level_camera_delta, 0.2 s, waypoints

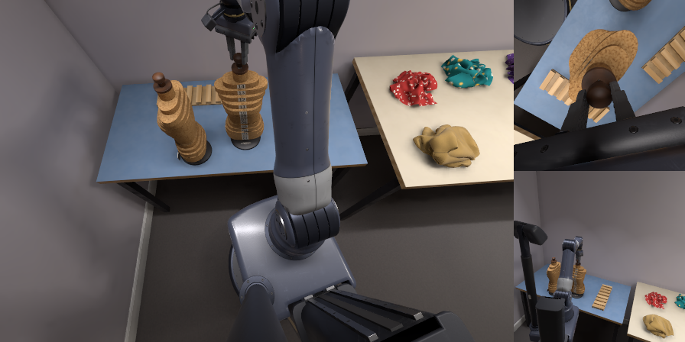R -56 439 594, 0 100 0, -88 0 48, 32. Base. Camera 876, 0 91 42, 100 0 0

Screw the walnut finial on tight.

R500500500500554500468 B500500500
